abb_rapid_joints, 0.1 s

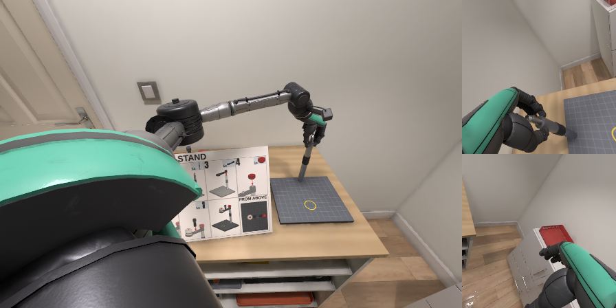R joints 31 95 -2 132 87 -79 43, 386 -299 388, 0 0 -100, 100 0 0, 96, tips 15 -12 123, 21 106 124, 4 106 125, -13 107 122, -28 104 102. L joints 77 55 -72 78 73 -57 12, 625 313 218, -1 1 -100, -98 21 1, 13, tips 16 -34 124, 24 -64 125, 5 -61 125, -10 -41 58, -22 -41 53. Torso joints 323. Base. Head 52 36. Camera 78 69 592, 47 63 -61, 78 -62 -4
T_ROB_R: MoveAbsJ [31.4,94.7,-1.6,132.4,86.7,-79.4,43.0], vmax, fine, tool0;
T_ROB_R: g_MoveTo 96.0;
T_ROB_R: Set_thumb [14.9,-12.0,123.1];
T_ROB_R: Set_index [21.1,105.6,124.2];
T_ROB_R: Set_middle [3.9,106.3,125.3];
T_ROB_R: Set_ring [-12.5,106.7,121.6];
T_ROB_R: Set_little [-28.2,104.4,102.2];
T_ROB_L: MoveAbsJ [77.2,54.6,-71.9,78.1,72.9,-57.3,11.6], vmax, fine, tool0;
T_ROB_L: g_MoveTo 13.4;
T_ROB_L: Set_thumb [16.4,-34.0,123.7];
T_ROB_L: Set_index [23.6,-63.8,125.4];
T_ROB_L: Set_middle [5.3,-61.1,125.1];
T_ROB_L: Set_ring [-9.6,-40.7,57.6];
T_ROB_L: Set_little [-21.5,-40.8,52.8];
Set_torso [322.6];
Set_base [0.0,0.0,0.0];
Set_head [51.6,36.0];

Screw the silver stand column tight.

T_ROB_R: MoveAbsJ [30.6,94.6,-0.7,132.4,86.6,-79.6,43.1], vmax, fine, tool0;
T_ROB_L: MoveAbsJ [75.8,50.8,-66.7,65.6,92.4,-61.0,-28.2], vmax, fine, tool0;
T_ROB_L: g_MoveTo 0.2;
T_ROB_L: Set_thumb [15.4,-49.0,118.6];
T_ROB_L: Set_index [22.4,-55.6,123.1];
T_ROB_L: Set_middle [5.3,-52.8,121.7];
T_ROB_L: Set_ring [-10.6,-41.6,56.9];
T_ROB_L: Set_little [-21.5,-41.7,51.0];
